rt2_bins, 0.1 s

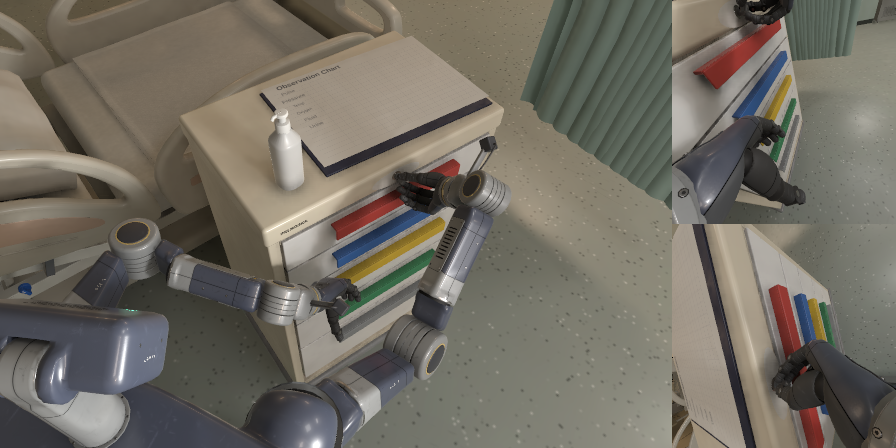R 675 -303 385, 39 90 -18, 40 -34 -85, 3, tips 12 39 124, 22 52 123, 4 61 125, -13 52 122, -28 54 109. L 415 -223 208, -8 -36 -93, -99 16 2, 84, tips 14 3 125, 21 -96 125, 4 -97 125, -12 -97 122, -28 -97 106. Camera -81 -311 1165, 61 13 -78, 19 -98 -2

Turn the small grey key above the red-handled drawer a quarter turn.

0 128 128 128 128 128 128 241 128 127 128 128 128 128 128 129 128 128 130 128 128 130 128 128 128 128 128 128 128 31 128 128 128 128 128 128 128 128 128 128 128 128 128 128 128
